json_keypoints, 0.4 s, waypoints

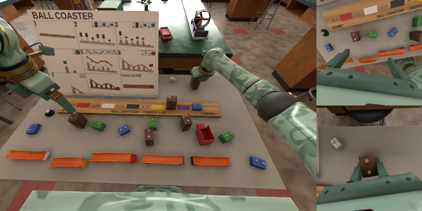R 699 -208 832, 37 9 -93, 24 -97 0, 36. L 386 334 1008, 0 0 -100, -43 -90 0, 110. Base. Head 1 54. Camera 157 2 1319, 59 1 -81, 2 -100 0
{"right": {"points": [654.8, -218.1, 942.8, 692.6, -180.6, 831.7, 705.8, -234.6, 831.9]}, "left": {"points": [385.5, 334.6, 1128.1, 357.5, 275.6, 1008.3, 413.9, 392.7, 1008.0]}, "base": [0.0, 0.0, 0.000], "head": [0.023, 0.944]}

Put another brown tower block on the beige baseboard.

{"right": {"points": [642.9, -196.8, 1008.8, 676.7, -160.7, 897.5, 692.5, -199.1, 897.6]}, "left": {"points": [385.0, 334.5, 1128.3, 357.1, 275.5, 1008.5, 413.5, 392.6, 1008.2]}}
